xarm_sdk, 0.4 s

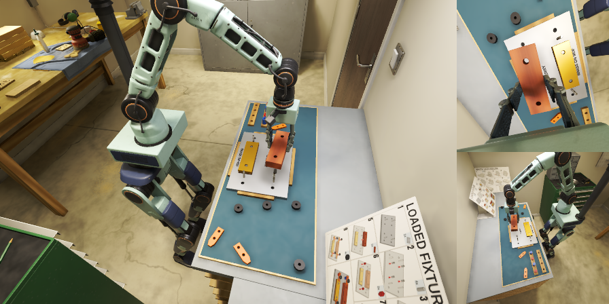R 521 41 155, 0 0 -100, -99 12 0, 55. Base. Camera 549 -608 786, -23 66 -72, 96 25 -8
arm.set_servo_cartesian([520.5, 41.4, 155.3, -180.0, -0.1, -96.7])
arm.set_gripper_position(338)
base.move(0.0, 0.0, 0.0)

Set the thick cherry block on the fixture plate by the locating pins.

arm.set_servo_cartesian([516.7, 67.4, 90.4, -180.0, 0.3, -90.1])
arm.set_gripper_position(279)
base.move(0.0, 0.1, 0.0)
